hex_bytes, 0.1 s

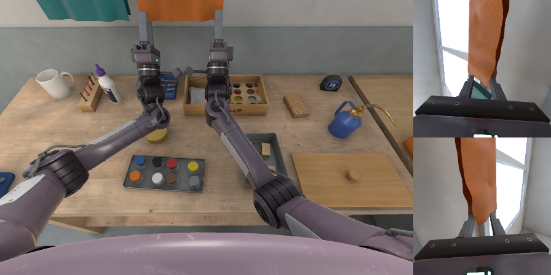R 33 251 575, 0 -77 64, 0 -64 -77, 35. L -173 254 571, 0 -77 64, 0 64 77, 36. Base. Head 0 56. Camera 573, 0 83 55, 100 0 0

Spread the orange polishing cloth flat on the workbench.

806804800800800800AD67FA7FD800800800800AB7800800800800800
